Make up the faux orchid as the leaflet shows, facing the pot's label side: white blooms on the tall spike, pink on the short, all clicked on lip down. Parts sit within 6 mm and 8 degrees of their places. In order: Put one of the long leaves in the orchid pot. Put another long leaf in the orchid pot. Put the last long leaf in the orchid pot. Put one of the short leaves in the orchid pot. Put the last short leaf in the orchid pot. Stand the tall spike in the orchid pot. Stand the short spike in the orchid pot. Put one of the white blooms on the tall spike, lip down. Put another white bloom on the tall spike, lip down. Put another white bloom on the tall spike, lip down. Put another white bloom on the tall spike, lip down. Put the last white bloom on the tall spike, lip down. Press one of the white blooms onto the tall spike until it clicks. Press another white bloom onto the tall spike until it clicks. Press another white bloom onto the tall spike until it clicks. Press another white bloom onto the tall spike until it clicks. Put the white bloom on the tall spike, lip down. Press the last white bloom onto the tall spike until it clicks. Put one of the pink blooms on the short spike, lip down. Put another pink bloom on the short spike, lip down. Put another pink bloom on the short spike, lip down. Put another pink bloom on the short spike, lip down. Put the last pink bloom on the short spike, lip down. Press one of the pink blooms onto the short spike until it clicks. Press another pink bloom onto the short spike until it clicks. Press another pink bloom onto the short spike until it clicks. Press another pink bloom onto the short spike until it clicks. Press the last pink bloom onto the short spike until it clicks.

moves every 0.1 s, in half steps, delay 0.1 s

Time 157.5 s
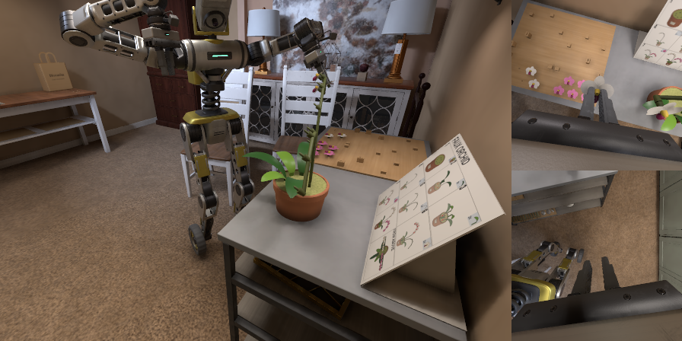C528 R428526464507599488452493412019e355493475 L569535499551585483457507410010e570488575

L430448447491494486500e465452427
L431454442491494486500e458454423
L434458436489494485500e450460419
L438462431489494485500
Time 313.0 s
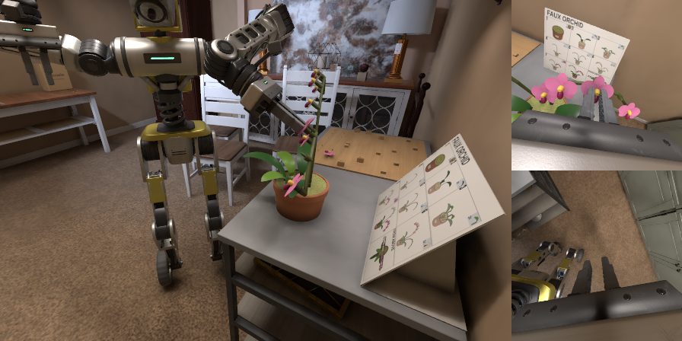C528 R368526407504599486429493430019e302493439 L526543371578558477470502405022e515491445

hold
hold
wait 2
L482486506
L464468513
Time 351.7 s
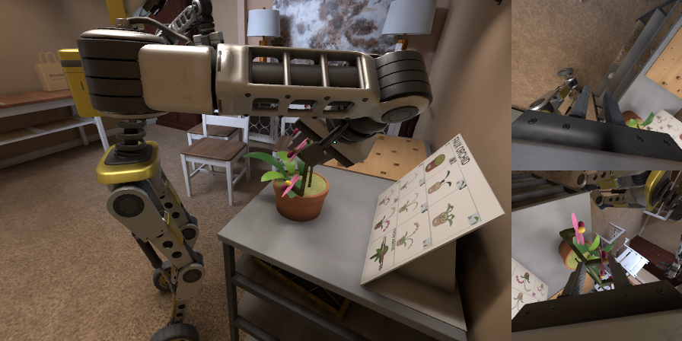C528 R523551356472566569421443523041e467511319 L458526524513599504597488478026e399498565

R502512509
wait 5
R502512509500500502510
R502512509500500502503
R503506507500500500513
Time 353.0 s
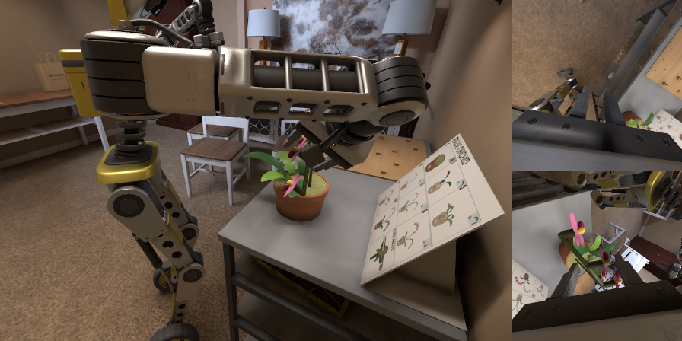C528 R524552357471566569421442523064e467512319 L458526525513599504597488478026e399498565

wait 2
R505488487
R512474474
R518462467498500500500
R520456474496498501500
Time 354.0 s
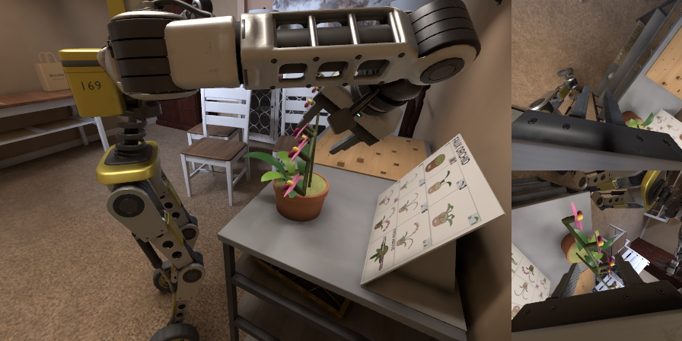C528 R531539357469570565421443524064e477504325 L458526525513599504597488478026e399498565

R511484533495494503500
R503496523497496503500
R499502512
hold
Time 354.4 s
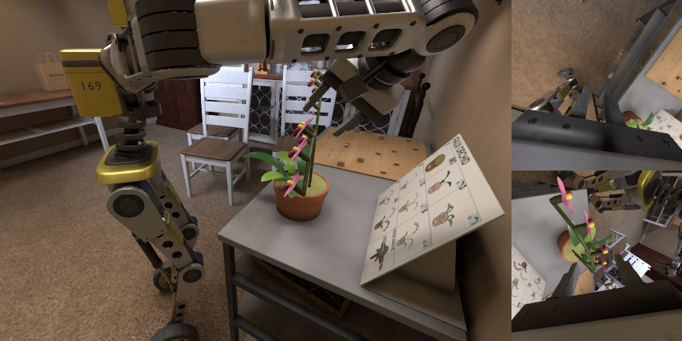C528 R533536363465571561422442523064e480502327 L458526525513599504597488478026e399498565

hold
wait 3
R502502498
hold
R500500500
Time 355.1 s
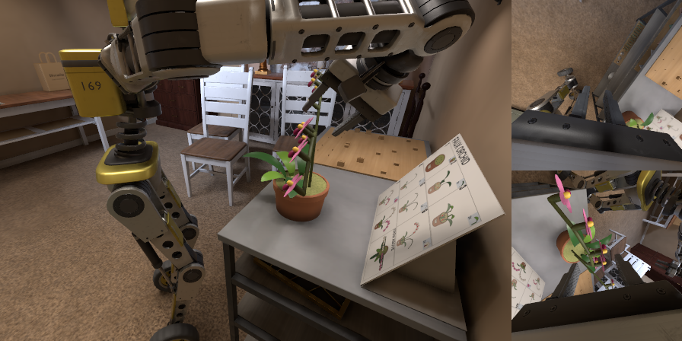C528 R533536363465571561422442523064e480502328 L458526525513599504597488478026e399498565

hold
hold
R493514511
R487528522
R483534529500498500500
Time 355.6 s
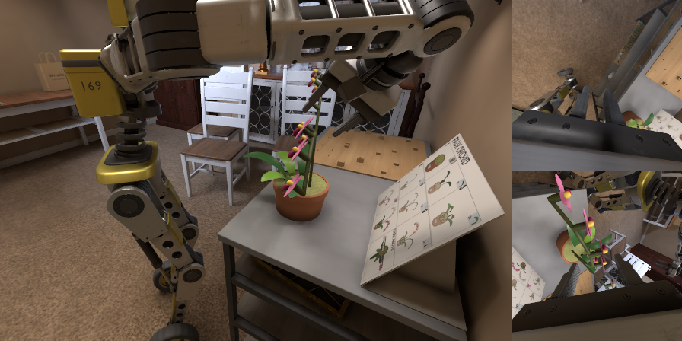C528 R532538365465571561422442523064e479503326 L458526525513599504597488478026e399498565

R483534529
R487528524
R490520516500500500489
R494510509
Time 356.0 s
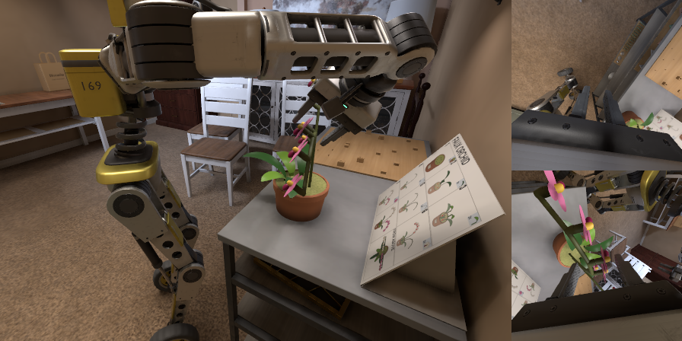C528 R529545370465571560422442522064e477505325 L458526525513599504597488478026e399498565

R497504503500502500469
R498502502
hold
R500502500
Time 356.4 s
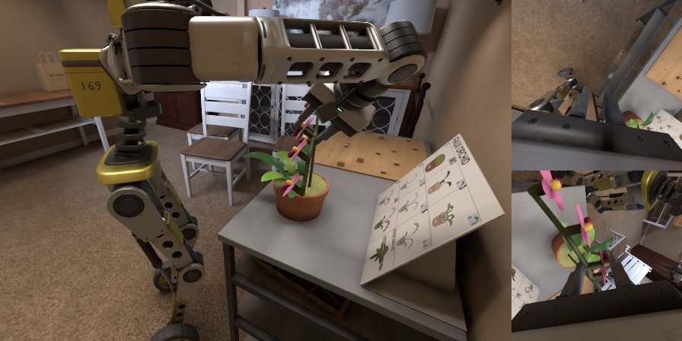C528 R528546371465571561422442522044e476506324 L458526525513599504597488478026e399498565

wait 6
R500502500498500500520
hold
hold
hold
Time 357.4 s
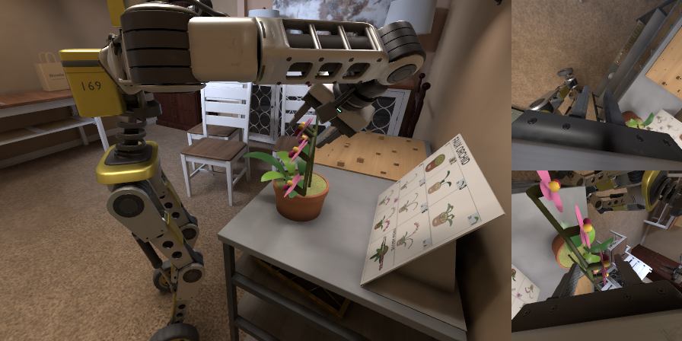C528 R528546371465572560422442523064e476506324 L458526525513599504597488478026e399498565

hold
hold
R509482486
R518464475
R525450487
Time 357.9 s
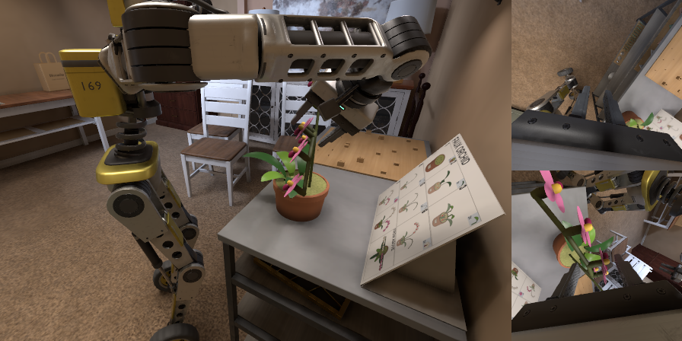C528 R530542368465572560422442523064e477505325 L458526525513599504597488478026e399498565

R530450511500498502500
R534472540498498502500
R530502558
R520518550498498500500
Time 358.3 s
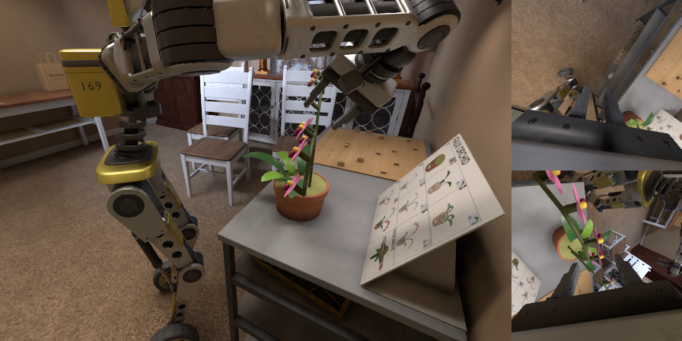C528 R536536375464572559422442523064e485501332 L458526525513599504597488478026e399498565

R508522530
R501516515
hold
hold
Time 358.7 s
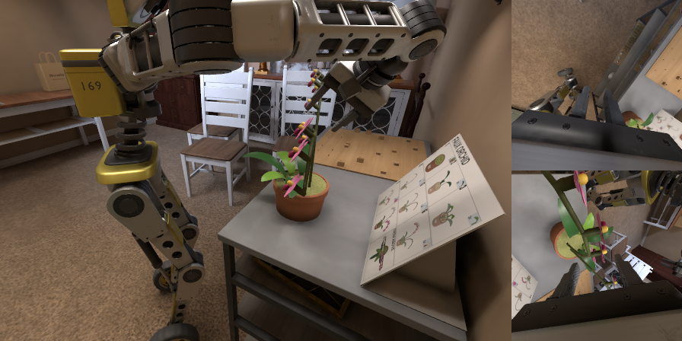C528 R537540379464572559421442522064e486501333 L458526525513599504597488478026e399498565

hold
R494514509
R489528520
R484534525
R484534525
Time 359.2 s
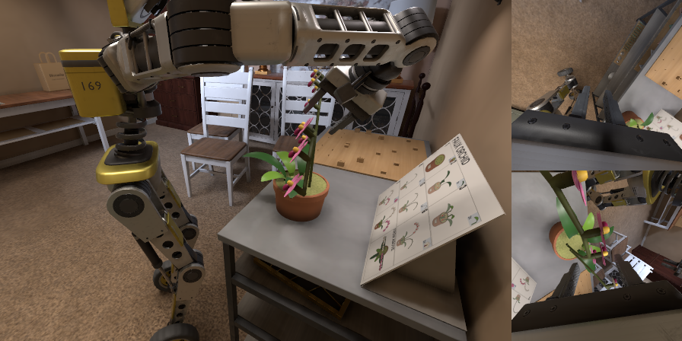C528 R536543382464572559421442522064e485503332 L458526525513599504597488478026e399498565

R487528522
R490520516500502500489
R494512509
R497506503500500500475
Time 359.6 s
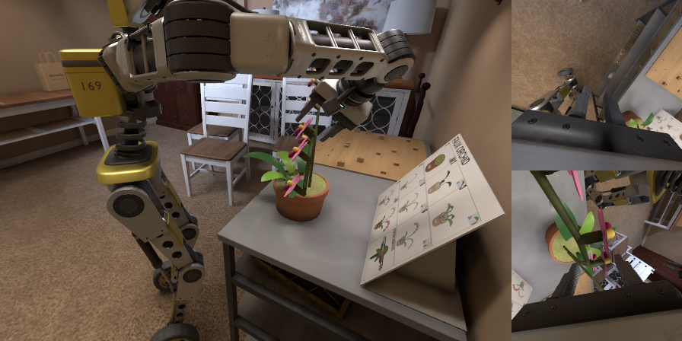C528 R533549387464572559422442523053e484504331 L458526525513599504597488478026e399498565

hold
R498502502
hold
hold
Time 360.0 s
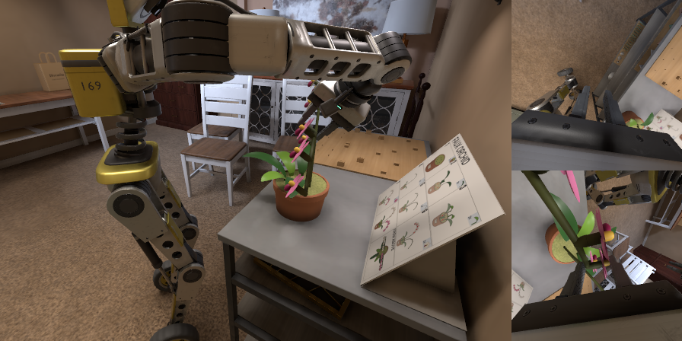C528 R533549386465573559421443523044e484504331 L458526525513599504597488478026e399498565

hold
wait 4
R498502502502498502520
hold
hold
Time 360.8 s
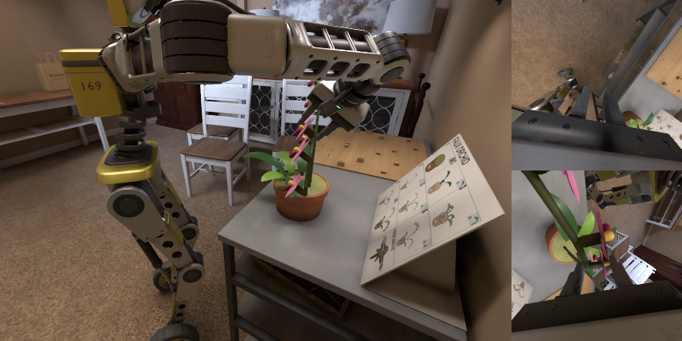C528 R533549387464573559421443523064e484504331 L458526525513599504597488478026e399498565

hold
hold
hold
R507486489e503486505
R515470477e505484507
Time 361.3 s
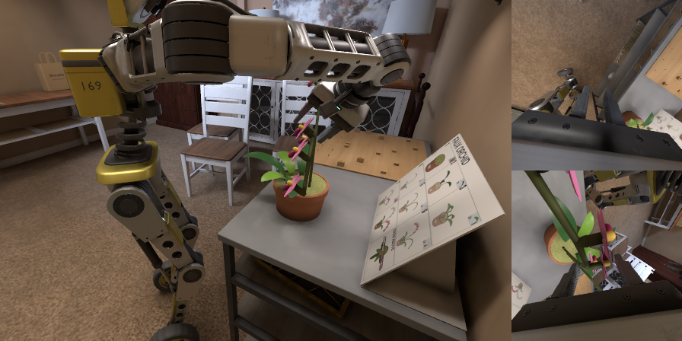C528 R533549387463572559422442522064e485503331 L458526525513599504597488478026e399498565

R523456472496498501500
R525456479491496502500
R530468513484490507500
R531486546479484510500
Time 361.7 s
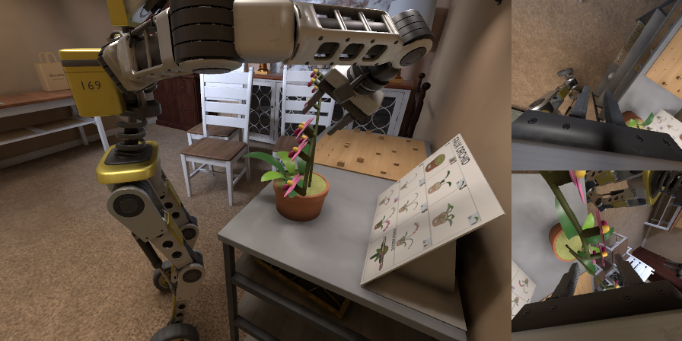C528 R537540382462574555422442523064e490499338 L458526525513599504597488478026e399498565

R528512558475480509500
R522534548474480505500
R513546532479484503500
R506544518483488502500
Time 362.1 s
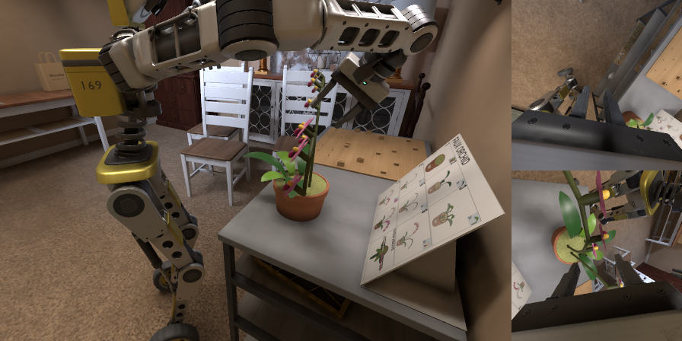C528 R543544392451580535422442523064e501498355 L458526525513599504597488478026e399498565

R500536508487492501500
R495524505491494502500
R496512501496496501500
R498504500
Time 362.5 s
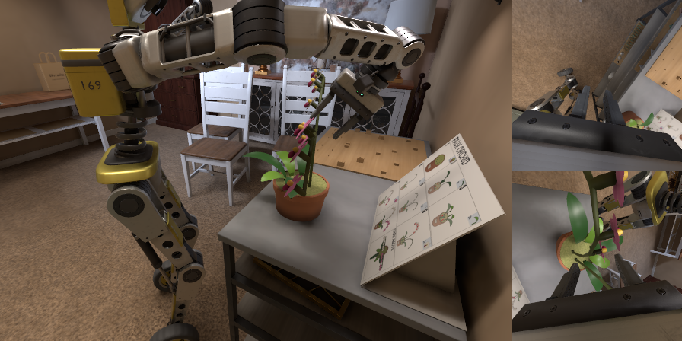C528 R543550394447581526422442523064e503500359 L458526525513599504597488478026e399498565

hold
R500500500
R498502502
R490516506
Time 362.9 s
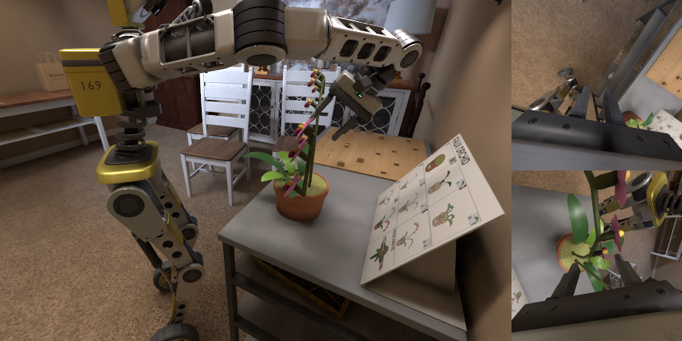C528 R543551394447581525422442523064e503500359 L458526525513599504597488478026e399498565

R482528508
R477538509
R475538511
R479532510
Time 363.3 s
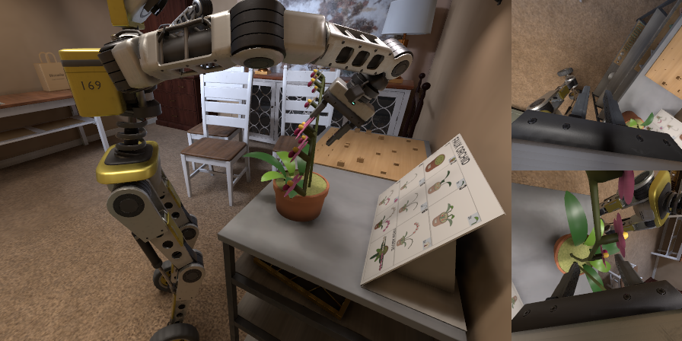C528 R539557396447581525422442523064e501501355 L458526525513599504597488478026e399498565

R486522507500500500489
R493512505
R496506501500500500474
hold
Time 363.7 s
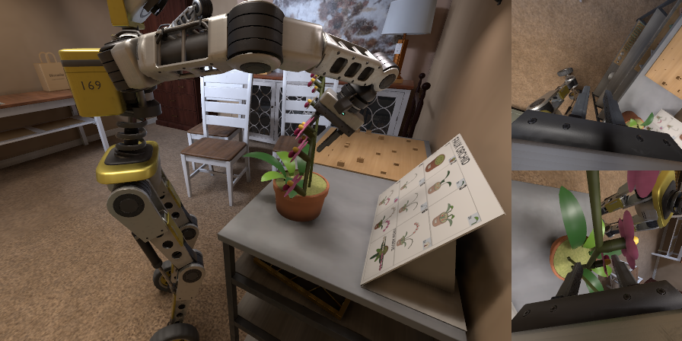C528 R536561397447581525422442523047e501502353 L458526525513599504597488478026e399498565

R496504501
hold
R496504501
hold
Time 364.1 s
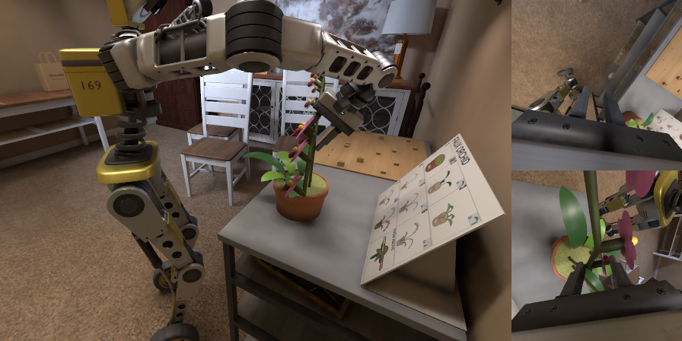C528 R536561397449582525421443523044e501502353 L458526525513599504597488478026e399498565

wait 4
R496504501502500502520
hold
hold
hold
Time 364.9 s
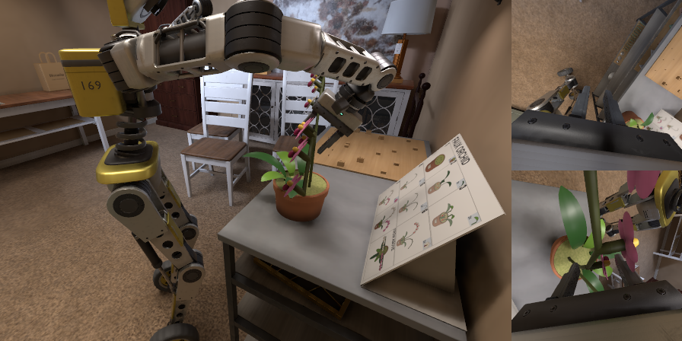C528 R536562397448582526421443523064e500502352 L458526525513599504597488478026e399498565

hold
hold
R512482494
R525462489
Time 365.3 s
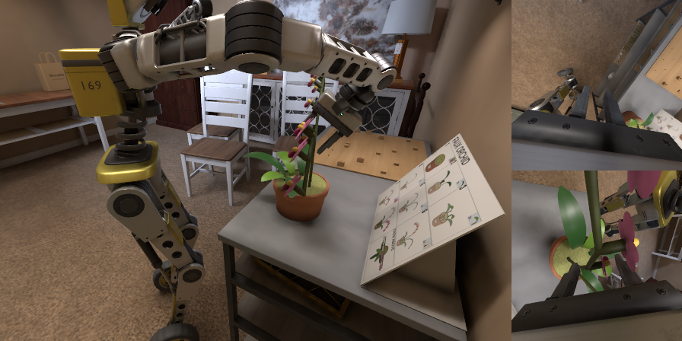C528 R536560397448581526421442523064e501502353 L458526525513599504597488478026e399498565

R531442491
R528430496
R503422515
R474420535e488454499
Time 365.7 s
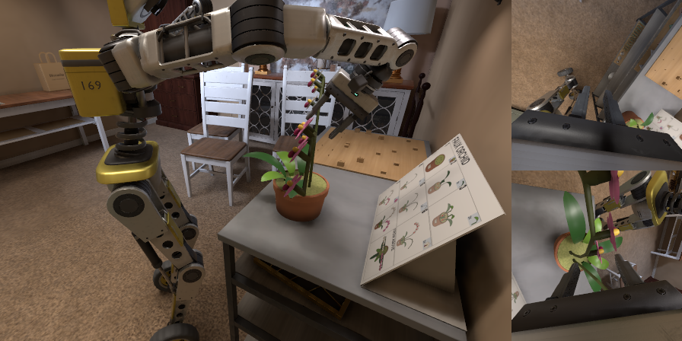C528 R541546397448581526421443523064e502497358 L458526525513599504597488478026e399498565

R447424537
R430432527
R420440511
R413446497
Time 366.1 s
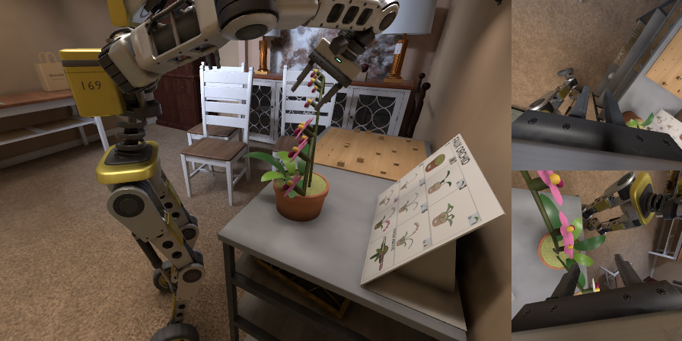C528 R527531403448582526421443523064e495489350 L458526525513599504597488478026e399498565

R410452480
R415456469500500502540
R427466459500500502540
R442474458500498502537
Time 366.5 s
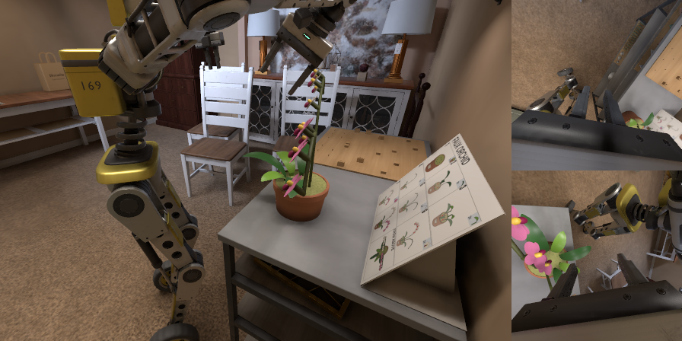C528 R510522397448582525421443523103e484488336 L458526525513599504597488478026e399498565

R461482465
R477488474
R489496485
hold
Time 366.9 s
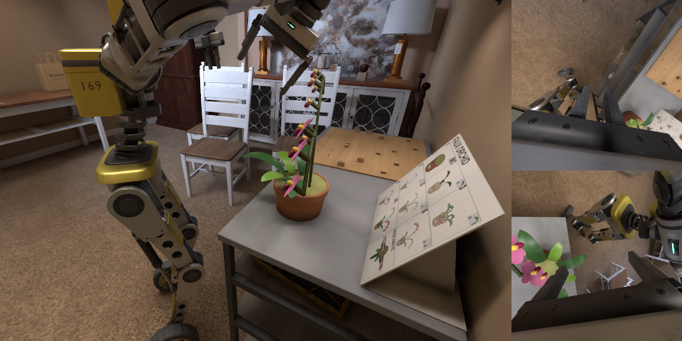C528 R504519392448581525421443523110e480491331 L458526525513599504597488478026e399498565

hold
hold
hold
hold
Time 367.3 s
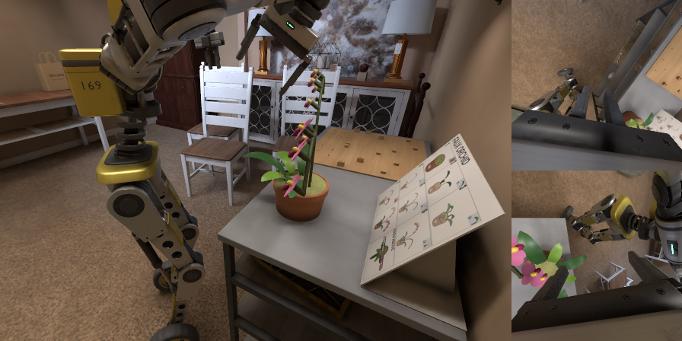C528 R504519392447581525421442523110e480491331 L458526525513599504597488478026e399498565

hold
hold
hold
hold
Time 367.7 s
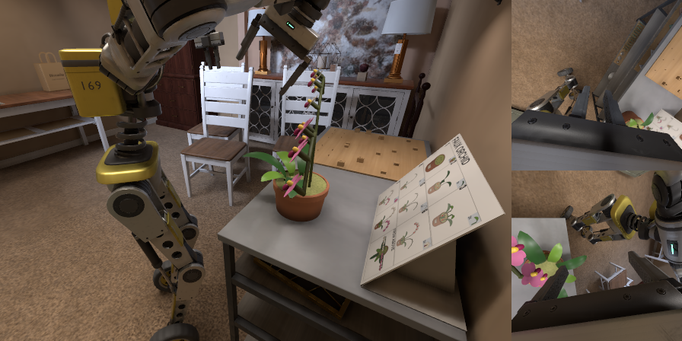C528 R504519392447581525421442523110e480491331 L458526525513599504597488478026e399498565

done
